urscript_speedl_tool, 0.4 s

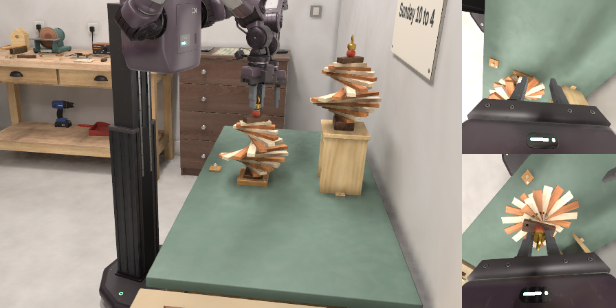R 90 367 1467, 0 100 0, 68 1 73, 25. L 146 415 1648, 3 99 -17, 98 0 19, 44. Base. Camera 627, 1 34 94, 100 -2 0

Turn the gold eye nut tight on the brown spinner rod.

speedl(in_tool([-0.001, 0.000, 0.000, -0.01, 0.00, 1.47]), a=5) # right
rq_move(212) # right
speedl(in_tool([0.001, 0.000, 0.000, 0.00, 0.00, 0.00]), a=5) # left
rq_move(152) # left
set_base([0.000, 0.000, 0.000])
